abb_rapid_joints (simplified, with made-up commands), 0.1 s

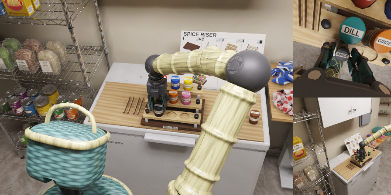R joints 146 26 34 110 -45 -60 53, 676 -142 123, 0 0 -100, -12 -99 0, 47. Torso joints 495. Camera -277 -271 1077, 72 14 -68, 11 -99 -8
MoveAbsJ [146.4,26.0,33.7,110.3,-44.6,-60.0,52.5], v10, fine, tool0;
g_MoveTo 46.6;
Set_torso [494.9];

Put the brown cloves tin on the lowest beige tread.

MoveAbsJ [148.1,26.3,34.1,109.3,-43.1,-62.3,51.3], v150, fine, tool0;
